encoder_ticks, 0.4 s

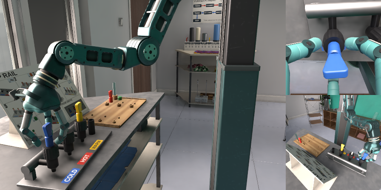R joints -45 23 79 5 -62 168, 429 357 129, 3 -3 -100, -57 -82 1, 43, tips 0 -29 152, 25 15 153, -26 15 152. Torso joints 769. Base. Camera 42 930 439, 18 -94 -29, -98 -18 -3
1531,2310,2941,2106,1340,3964,43,0,-29,152,25,15,153,-26,15,152,769,0,0,2048

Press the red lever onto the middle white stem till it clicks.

1547,2320,3096,2110,1175,3964,37,0,-25,152,21,12,152,-21,12,151,768,0,0,2048
